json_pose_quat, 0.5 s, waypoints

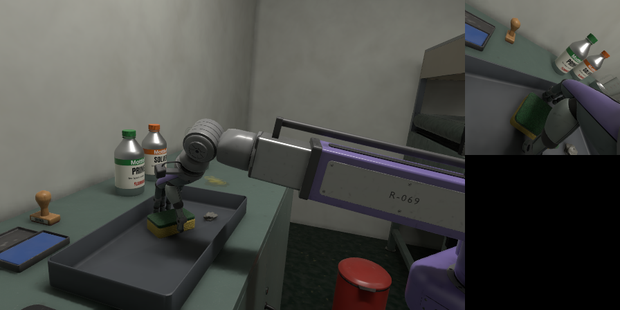R 511 -455 30, 0 0 -100, 22 -97 0, 90, tips 15 -5 122, 21 99 120, 4 100 123, -12 101 119, -28 98 100. Camera 688 170 338, -46 -86 -23, -89 46 6
{"arm": {"position": [0.511, -0.455, 0.030], "rotation": [0.000, -0.994, -0.113, 0.002], "gripper": 0.090, "thumb": [0.015, -0.005, 0.122], "index": [0.021, 0.099, 0.120], "middle": [0.004, 0.100, 0.123], "ring": [-0.012, 0.101, 0.119], "little": [-0.028, 0.098, 0.100]}}

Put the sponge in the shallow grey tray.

{"arm": {"position": [0.511, -0.455, 0.058], "thumb": [0.015, -0.005, 0.121], "index": [0.021, 0.100, 0.120], "middle": [0.005, 0.101, 0.123], "little": [-0.028, 0.099, 0.101]}}
